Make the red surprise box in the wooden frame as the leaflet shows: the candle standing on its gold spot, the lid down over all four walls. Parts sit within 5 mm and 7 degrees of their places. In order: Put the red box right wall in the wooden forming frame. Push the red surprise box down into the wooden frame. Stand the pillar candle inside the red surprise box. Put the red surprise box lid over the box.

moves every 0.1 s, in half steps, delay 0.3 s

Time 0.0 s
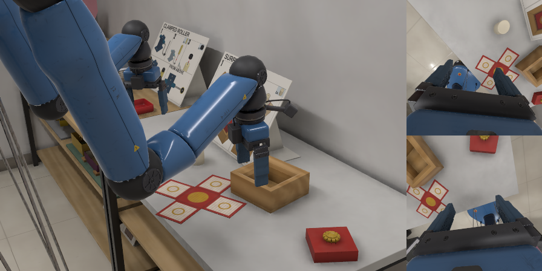C523 R524637516504600508529507405094e468603457 L456637617506600507595496469094e407602551

hold
B501503498
B503512492
B505523484
B508534477
B511543472
B513551466
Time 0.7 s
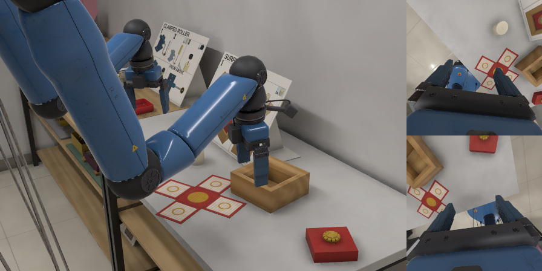C523 R523637516504600509527507404094e466603460 L459636619506600508594496467094e407602556

B515556462
B516559460
B516559459
B516559459
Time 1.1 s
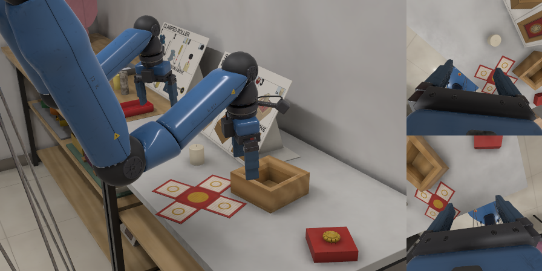C523 R520636525505600508519507402094e460603470 L464636632507600506591496459094e408602570

R501500498 B515555461
B513550466
B510542471
B508534477
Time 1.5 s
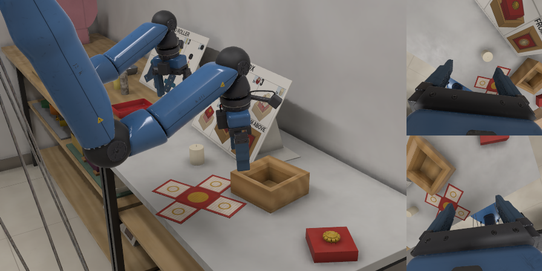C523 R518637535506600507506507400094e451603489 L476636649508600505585496448094e412602595

B506523484
B503512492
hold
hold
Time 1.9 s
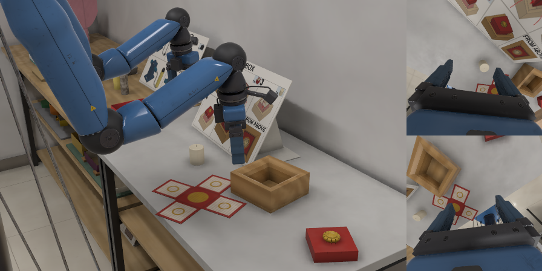C523 R517637543507600506498506400094e446603503 L485637660508600504581496441094e417602612

hold
hold
hold
hold
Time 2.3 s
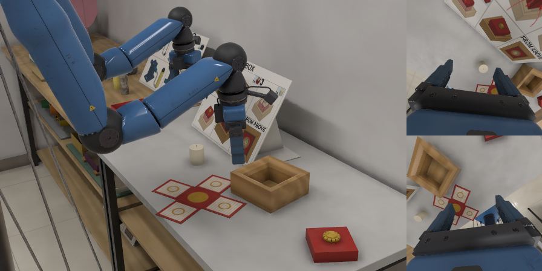C523 R517637543507600506497507400094e445603505 L486636660508600505580496440094e418602614

hold
hold
hold
R496502507501506498500 L503490490503500495500
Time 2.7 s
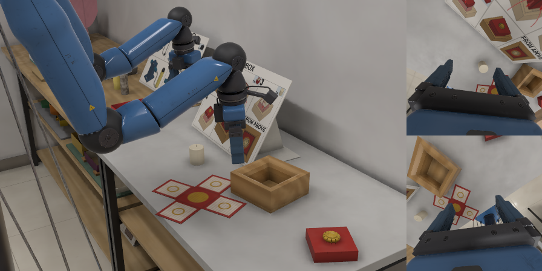C523 R517637544507600506497506400094e445603505 L486637661508600505580496440094e418602614

R491504520504514497500 L508484484506500489500
R486508535505522496500 L515474476510500481500
R481512549505528496500 L519464469511500474500
R477514551503534499500 L520460463512500473500
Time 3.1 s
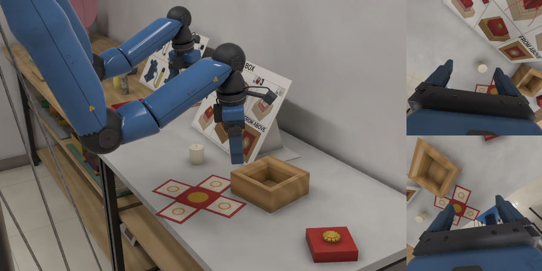C523 R517637544508599507494507400094e445603505 L487635659511599506580495440094e417602614

R475514550502534505500 L522460464514500474500
R474514549499534511500 L519468469510500481500
R475516550495534513500 L512478477504500488500
R475516550495532513500 L506490489
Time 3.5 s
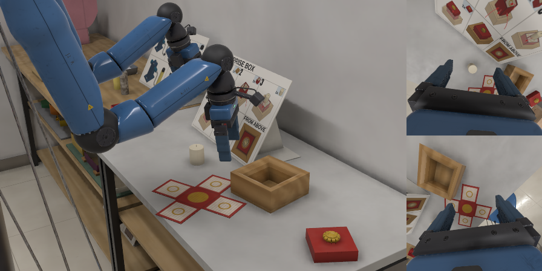C523 R512640555511599507472510405094e442604507 L491628652529594515578486440094e411605608

R475514550494528511500 L503498499501500498500
R479512543496520507500
R484508530498512504500
R492502514
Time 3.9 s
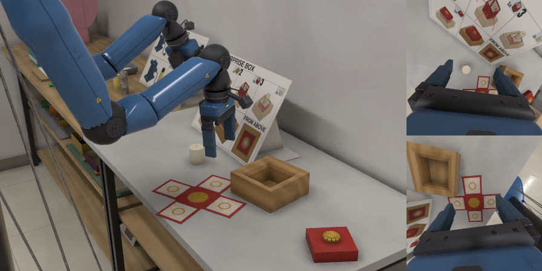C523 R506644567502600501446502416094e446601515 L493624648536591519577482439094e408606605

R496500503
hold
hold
hold
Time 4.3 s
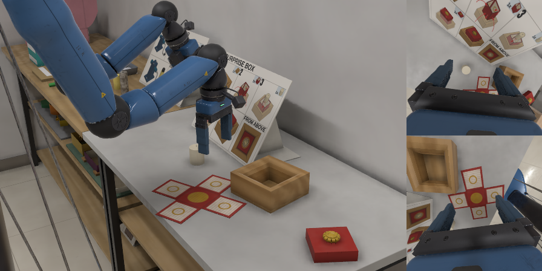C523 R504645571500600500442500419094e447600517 L493624648536591519577482439094e408606605

R500506500e502506501 L500506500e502506501
R500518500e502518501 L500518500e502518501
R500530500e502530501 L500530500e502532501
R500540500e502538501 L500540500e500540500
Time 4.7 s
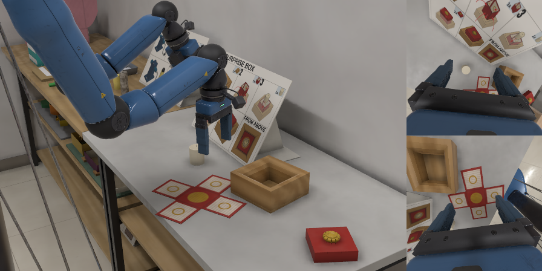C523 R504645571500600500442500419094e446600517 L493624648536591519577482439094e408606605

R500548500e500542500 L500548500e496542498
R500552500e500542500 L500552500e496542498
R500544500e500540500 L498546499e498542499
R498540499e500540500 L498540499e500540500
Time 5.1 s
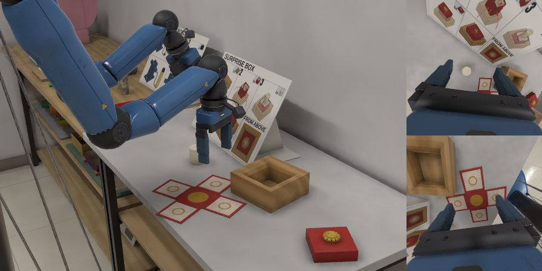C523 R504654571500600500442500419094e446609517 L493633648537591519577482439094e408614604

R498538499e500540500 L498538499e500540500
R500538500e502540501 L500538500e502540501
R500538500e502540501 L500538500e502540501
R500538500e502540501 L500538500e502540501
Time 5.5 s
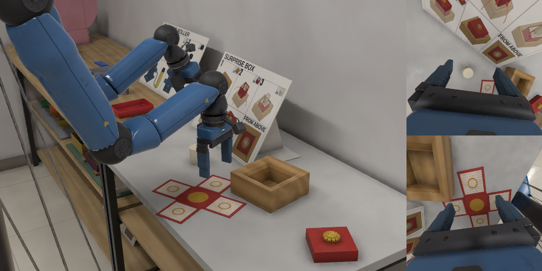C523 R504663571500600500442500419094e446616517 L493642648536591519577482439094e407621604

R500540500e500540500 L500540500e500540500
R500538500e500540500 L500540500e500540500
R500538500e500540500 L498538499e500540500
R498540499e500540500 L498540499e500540500
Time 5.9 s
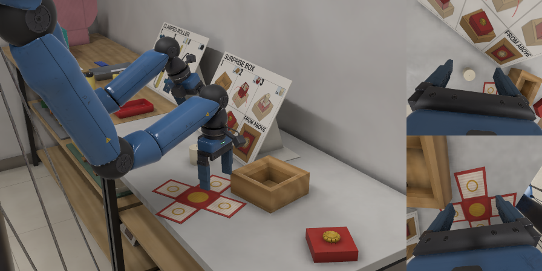C523 R504672571500600500442500419094e446625517 L493651648536591519577482439094e407630604

R500538500e500540500 L500538500e502540501
R500532500e502540501 L500532500e504540502
R500522500e502534501 L500522500e505534503
R500510500e502518501 L500510500e504518502
